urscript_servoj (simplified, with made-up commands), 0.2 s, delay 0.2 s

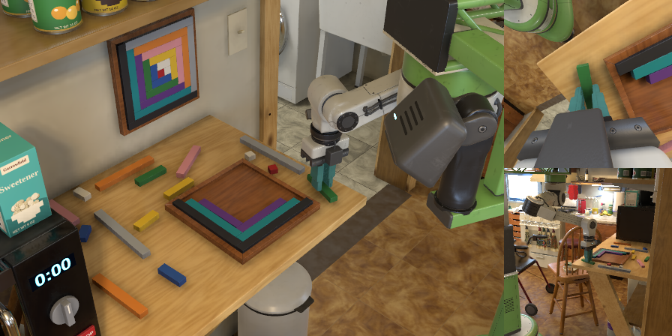R joints 147 90 -117 140 69 -73 -101, 342 -351 1023, 0 0 -100, 99 14 0, 19. Torso joints 573. Base. Camera 878 679 1921, -27 -75 -60, -94 34 0
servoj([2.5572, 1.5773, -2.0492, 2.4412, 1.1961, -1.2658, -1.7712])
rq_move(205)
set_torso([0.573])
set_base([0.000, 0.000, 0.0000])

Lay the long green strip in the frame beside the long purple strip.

servoj([2.4884, 1.6080, -1.9162, 2.4604, 1.3600, -1.3448, -1.4740])
rq_move(255)
